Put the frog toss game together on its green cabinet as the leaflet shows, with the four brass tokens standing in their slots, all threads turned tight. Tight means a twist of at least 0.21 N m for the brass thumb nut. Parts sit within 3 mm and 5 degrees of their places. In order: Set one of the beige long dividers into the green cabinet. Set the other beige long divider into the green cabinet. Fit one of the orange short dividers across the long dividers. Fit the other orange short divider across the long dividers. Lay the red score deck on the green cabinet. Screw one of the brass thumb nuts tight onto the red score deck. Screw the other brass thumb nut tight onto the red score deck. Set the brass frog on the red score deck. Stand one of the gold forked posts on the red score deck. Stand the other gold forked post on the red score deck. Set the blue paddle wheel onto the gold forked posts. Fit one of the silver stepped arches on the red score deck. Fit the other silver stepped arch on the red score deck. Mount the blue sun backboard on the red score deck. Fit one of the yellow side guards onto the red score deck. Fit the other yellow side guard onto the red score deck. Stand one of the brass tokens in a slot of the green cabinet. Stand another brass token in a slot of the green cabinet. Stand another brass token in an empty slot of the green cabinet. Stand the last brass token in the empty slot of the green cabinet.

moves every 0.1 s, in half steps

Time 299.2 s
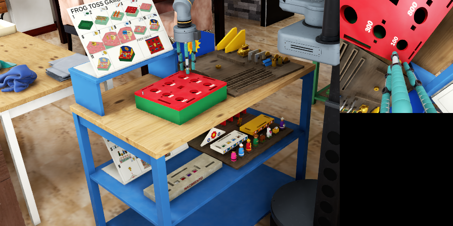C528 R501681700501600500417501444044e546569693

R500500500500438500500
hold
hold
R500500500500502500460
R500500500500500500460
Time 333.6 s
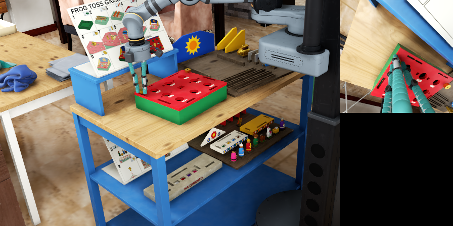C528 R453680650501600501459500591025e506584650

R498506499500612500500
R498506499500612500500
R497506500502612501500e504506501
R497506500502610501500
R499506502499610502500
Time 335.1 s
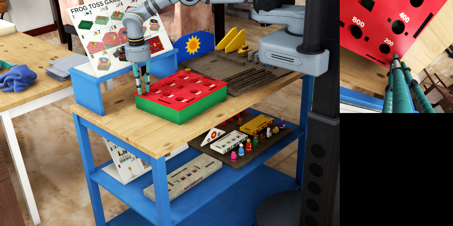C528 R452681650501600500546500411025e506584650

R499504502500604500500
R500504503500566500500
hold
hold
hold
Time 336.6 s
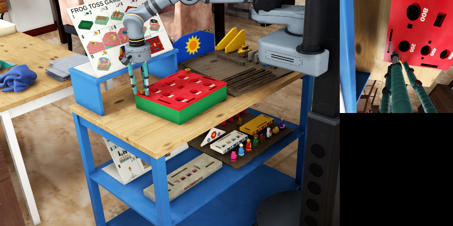C528 R452681650500600501596500528044e506583650

R500500500500396500500
R500500500501396498500
R500500500501396498500
R500500497500396500500
R500500500500398500500
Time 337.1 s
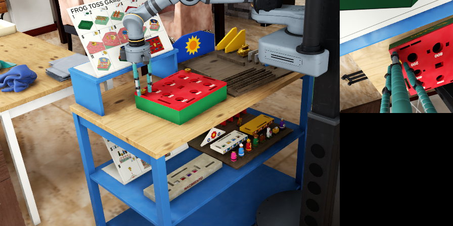C528 R452681650500600501540499592044e507584650

R502500501500396500500
R500500500500396497500
R500500500501396498500
R500502500500396500500
R500500500500396500500
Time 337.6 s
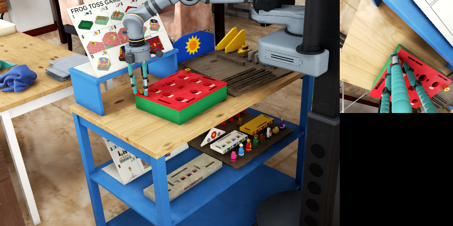C528 R452681650500600500439500579044e507583650

R500500500501396498500
R500500500501396498500
R500500500500396500500
R500500500500396500500
R502500501500396500500
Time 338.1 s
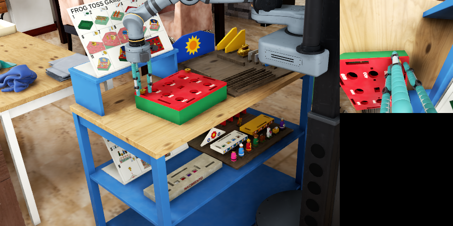C528 R452681650500600500400500494044e506583650

R500500500501396498500
R500500500501398498500
R498500499500404500500
R500500500500440500500
R502500501500478500500
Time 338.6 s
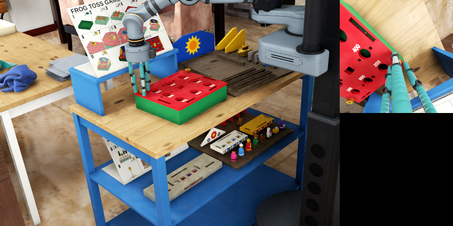C528 R453681650501600501431501428044e506583650

R500500500
R500500500500500500460
R500500500500500500460
R500500500500500500460
R500500500500502500463
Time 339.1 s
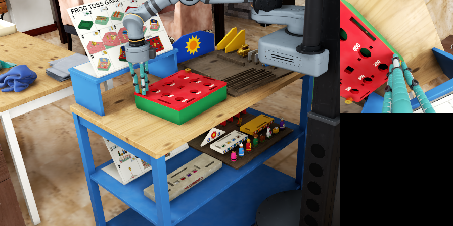C528 R452681650500600501432501427026e506583650

hold
R500500500500500500500
hold
hold
hold
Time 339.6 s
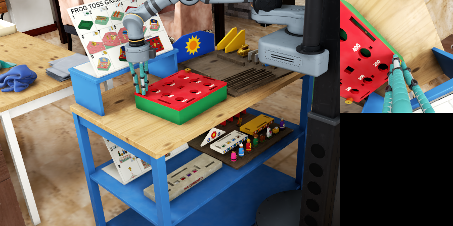C528 R452681650500600501431501427025e506583650

hold
R500500500500544500500e503506502
R500500500500586500500
R500500500500602500500
R500500500500604500500
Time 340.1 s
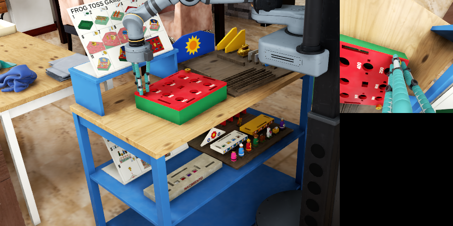C528 R453681650501600501402501479025e506584650

R500500500500604500500
R500500500500604500500
R500500500499604502500
R500500500499604502500
R498500499500604500500
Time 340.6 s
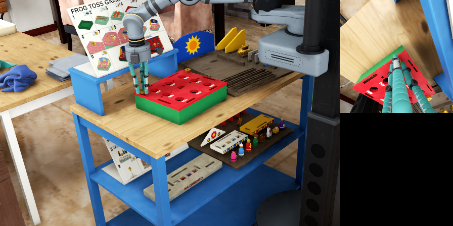C528 R453681650501600501427500569025e506583650

R498500499500604500500e506506502
R497500500499604502500
R497500500499604502500
R497500500502604501500
R497500500502604501500
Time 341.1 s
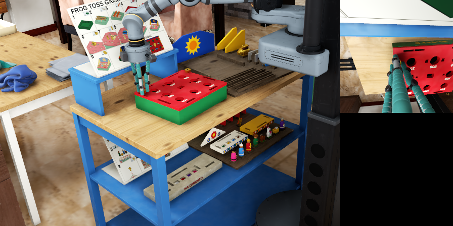C528 R453681650501600501516499599025e506584650

R499500502499604502500
R499500502500604503500
R499500502502604501500
R499500502500604500500
R499498502502604501500
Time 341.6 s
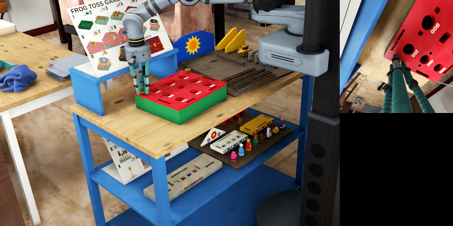C528 R453681650501600500591499543025e506584650

R499498502502604501500
R499498502500604500500e505506504
R499498502502604501500
R499498502502606501500
R499498502500606500500
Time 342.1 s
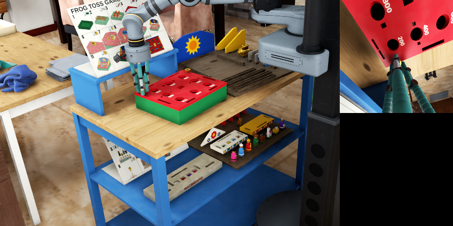C528 R452681650501600500586499449025e506585650

R499498502502604501500
R499498502502604501500
R500498503500604500500
R500498503502596501500
R502498501502560501500
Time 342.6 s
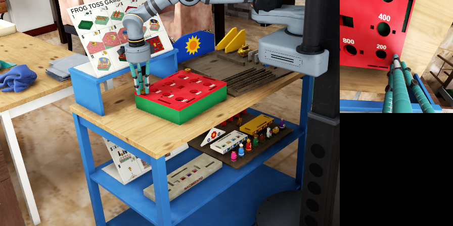C528 R452681650501600501512500401025e506584650

R500498500500522500500
hold
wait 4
R502496501
hold
hold
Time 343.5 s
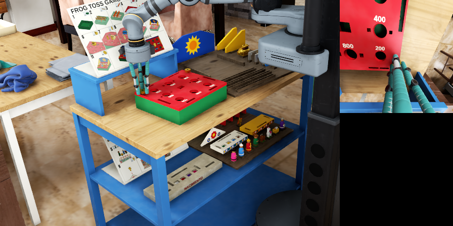C528 R452681650501600500508500400025e506584650

R502496501500458500519
R502496501500414500500
R502496501500396500500
R501500498500396500500
R498502499500396500500
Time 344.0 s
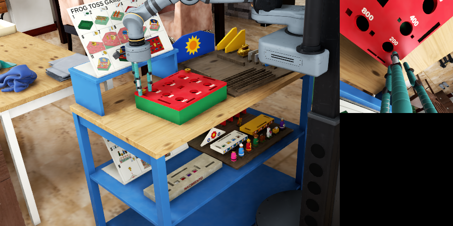C528 R453681650500600501577500436044e506583650

R498502499500394500500
R500500500500394500500
R500500500500396500500
R500500500500396500500
R500500500500396500500
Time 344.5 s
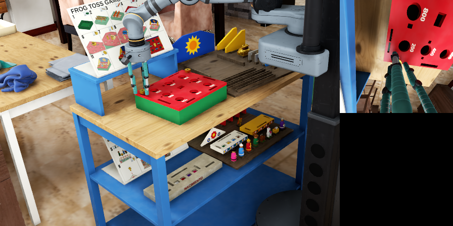C528 R452681650500600500596500528044e506583650

R500500500501396498500
R500500500501396498500
R500500500500396500500
R500500500500396500500e505504504
R502498501500396500500
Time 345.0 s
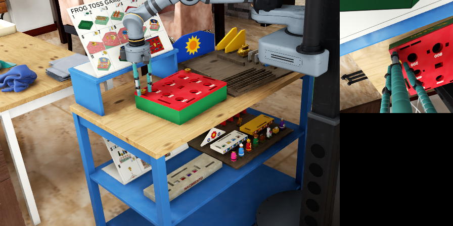C528 R452681650500600501530499595044e507584650

R502500501500396500500
R500500500500396500500
R500500497501396498500
R500500500501396498500
R500500500501396498500
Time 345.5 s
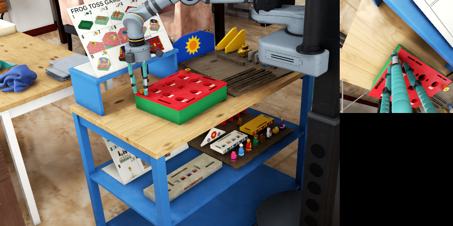C528 R452681650500600501438499579044e507583650

R500500500500396500500
R501500498500396500500
R500500500501396498500
R500500500501396498500
R500500500500396500500
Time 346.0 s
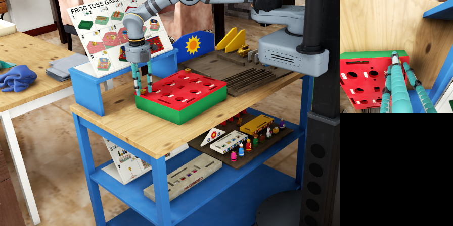C528 R453681650500600501400500493044e506583650

R500500500500396500500
R500500500501396498500
R500500500501404498500
R500500500500440500500
R499500502500478500500
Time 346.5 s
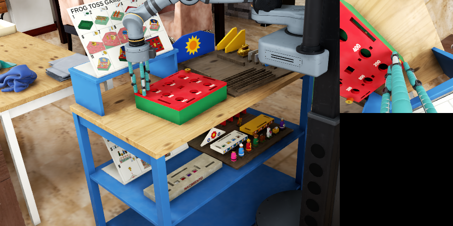C528 R453681650500600501432501427044e506583650

hold
R500500500500500500460
R501500498500500500460
R500500500500500500460
R499500502500502500462
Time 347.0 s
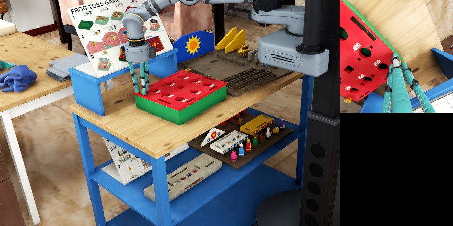C528 R453681650501600501432501426027e506583650

hold
hold
hold
hold
hold
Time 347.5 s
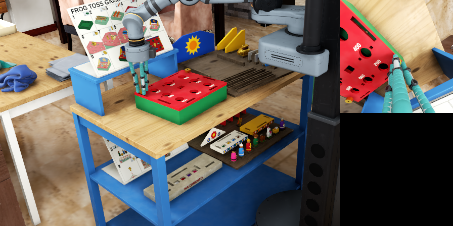C528 R453681650501600501432501427025e506583650

hold
R497500500500542500500
R497500500499586502500e502502504
R497500500500604503500
R499500502500606500500
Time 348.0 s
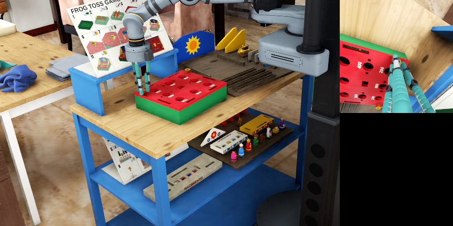C528 R453681650501600501402501478025e506584650

R499500502500604500500
R499500502502604501500
R499500502499604502500e503504505
R499500502500604500500
R499500502502604501500
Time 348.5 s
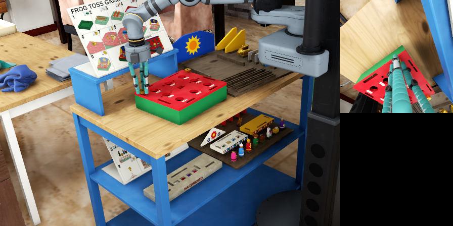C528 R453681650501600500427500568025e506584650

R499500502502604501500
R499500502500604500500
R499500502500604500500
R499500502502604501500
R500500503502606501500
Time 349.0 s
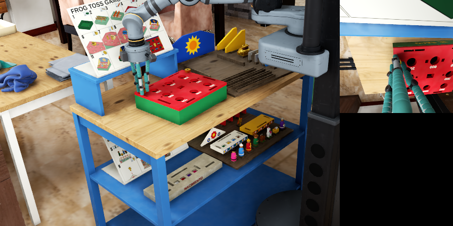C528 R452681650501600500515499599025e506584650

R500500503502606501500
R500500503502604501500e508502503
R500500503502604501500
R500500503502604501500
R502500501502604501500
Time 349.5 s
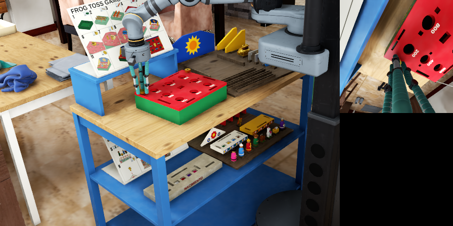C528 R452681650501600500590499543025e506584650

R502500501502604501500
R502498501502604501500
R502498501502604501500
R500498500502604501500
R500498500502604501500
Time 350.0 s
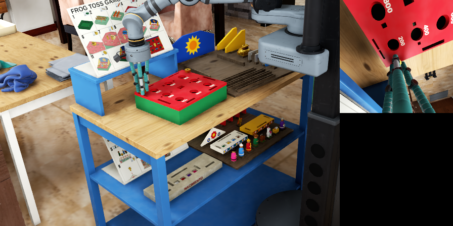C528 R452681650501600500586500449025e506584650

R500498500502604501500
R500498500502604501500
R500498500502604501500
R500498500500598500500e502502501
R500498500500562500500
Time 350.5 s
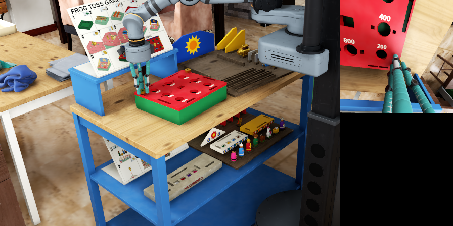C528 R453681650501600500512500401025e506583650

R500498500500522500500
hold
hold
R500498500500456500519
R500498500500414500500
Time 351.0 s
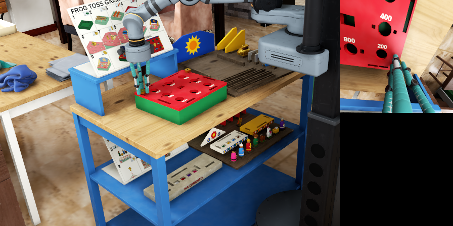C528 R453681650501600500530500404027e506584650

R500498500500396500500
R501500498500396500500
R500502500500396500500
R500502500500396500500
R500500500500396500500
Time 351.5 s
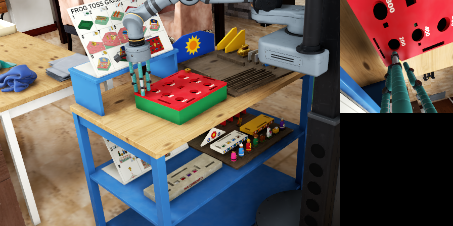C528 R452681650500600500596500470044e506583650

R500500500500396500500
R500500500500396500500
R500500500500396500500
R500500500500396500500
R500500500500396500500
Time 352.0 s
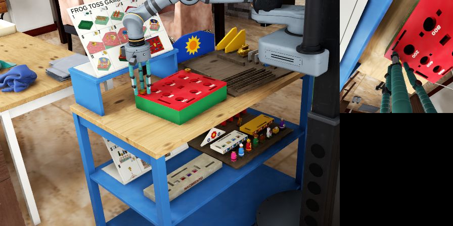C528 R452681650500600500578500562044e506583650

R500500500500396500500
R500500500500396500500
R500500500501396498500
R500500500501396498500e503506500
R500500500500396500500
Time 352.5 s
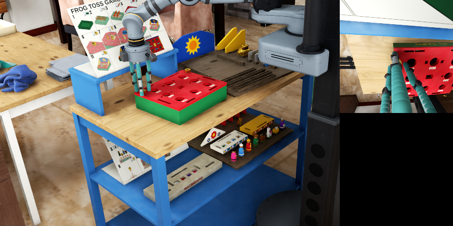C528 R452681650501600501492499600044e506584650

R502500501500396500500
R500500500500396500500
R500500500500396500500
R500500500501396498500
R500500500501396498500
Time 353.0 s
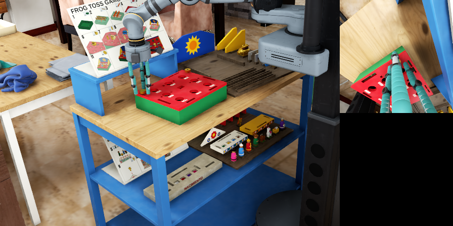C528 R452681650500600501413500550044e507583650

R501500498500396500500
R500500500500396500500
R500500500500396500500
R500500500501396498500
R500500500501396498500
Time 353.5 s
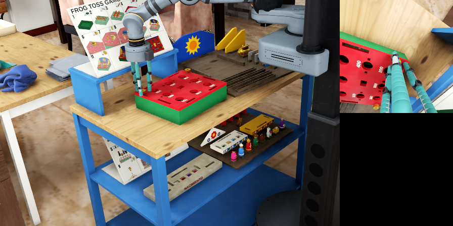C528 R453681650501600501410501456044e506583650

R500500500500402500500
R500500500500438500500
hold
R500500500
R499500502500500500460
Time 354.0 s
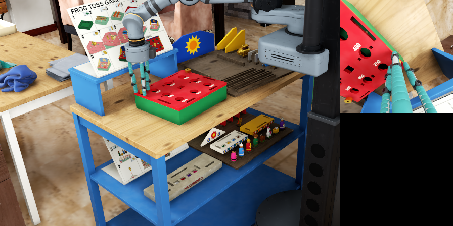C528 R453681650501600501432501426044e506583650

R499500502500500500460
R500500500500500500460
R501500498500500500463
R500500500
hold
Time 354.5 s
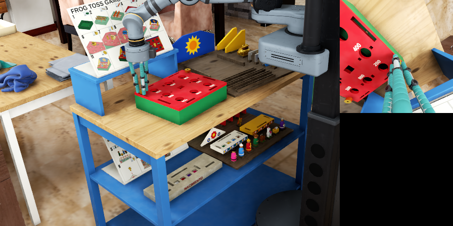C528 R453681650501600500432501426026e506583650

hold
hold
hold
hold
R499500502500544500500e503504502
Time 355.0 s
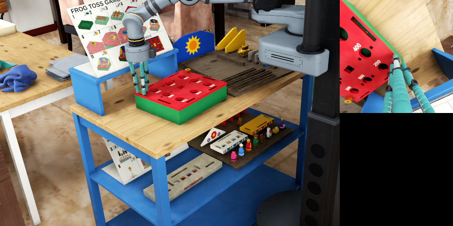C528 R453681650501600500430501429025e506583650

R499500502500588500500
R499500502502604501500
R499500502502604501500
R500500503500604500500
R500500503500604500500
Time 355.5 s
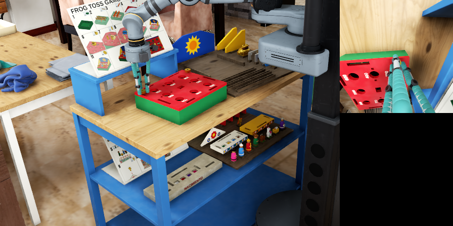C528 R452681650501600500401501516025e506584650

R500500503500606500500
R500500503500606500500e503502502
R502500501500604500500
R502500501502604501500
R502500501502604501500
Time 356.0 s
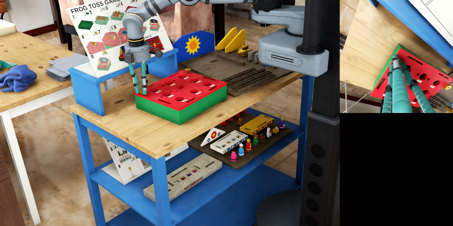C528 R452681650501600501458500591025e506584650

R502500501500604500500
R502500501500606500500e503502502
R500498500500606500500
R500498500500604500500
R500498500500604503500
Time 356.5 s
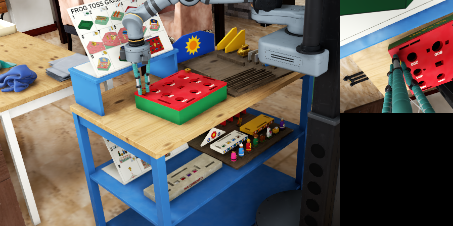C528 R452681650501600500552499585025e506584650

R500498500502604501500
R500498500500604500500
R500498500500604500500e502502501
R500498500500604500500
R500498500500606503500
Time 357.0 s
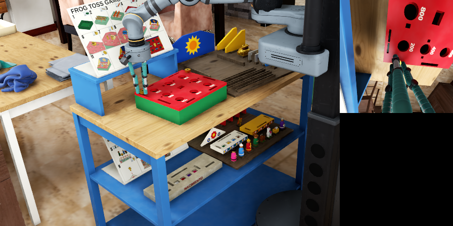C528 R453681650501600500600499505025e506584650

R500498500502606501500
R498498499500604500500
R497498500500604500500
R497498500500604500500e502504501
R499498502500604500500
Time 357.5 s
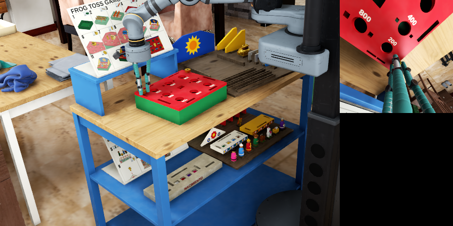C528 R453681650501600501560500420025e506584650

R499498502500604500500
R499498502500598500500
R499498502500562500500
hold
hold
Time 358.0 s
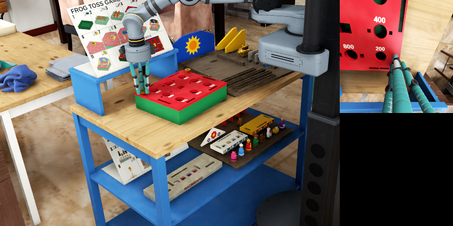C528 R453681650501600500508500400025e506584650

hold
R499498502500456500519
R499498502500414500500
R499498502500396500500
R502500501500394500500
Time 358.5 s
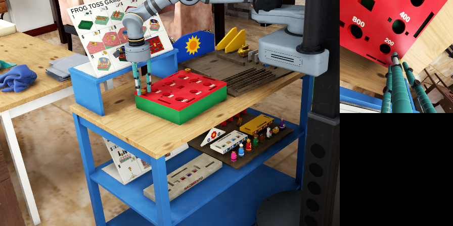C528 R452681650501600501555500416038e506583650

R501502498500394500500
R500500500500396500500
R500500500500396500500
R500500500500396500500
R500500500500396500500
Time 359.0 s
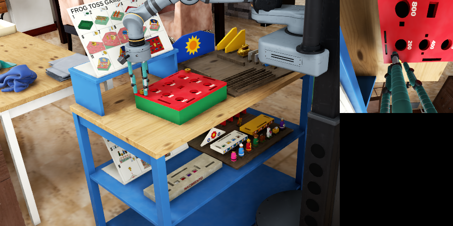C528 R452681650500600500600500508044e506583650

R500500500500396500500
R500500500501396498500e500508500
R500500500501396498500
R500500500500394500500
R500500500500396500500
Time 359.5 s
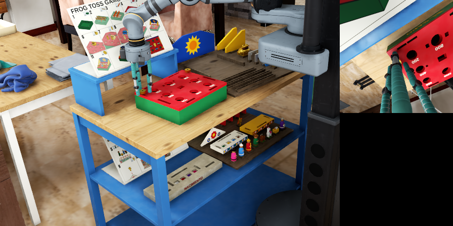C528 R452681650500600501557499582044e507584650

R500500500500396500500
R501500498501396498500
R500500500501396498500
R500500500498396499500
R500500500498396499500
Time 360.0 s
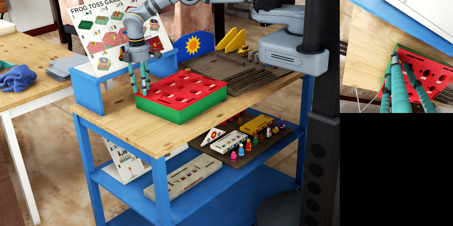C528 R452681650500600500455500590044e506583650

R500500500500396500500
R500500500502396501500
R502500501501396498500
R500500500501394498500
R498500499500396500500
